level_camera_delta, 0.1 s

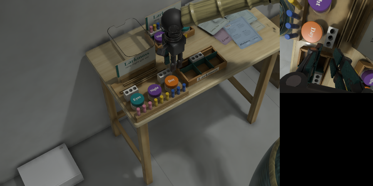R 54 1235 1024, 0 100 0, -51 0 86, 31. Camera 1324, -5 81 58, 100 6 0

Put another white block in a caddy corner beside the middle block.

R501518500500500500500
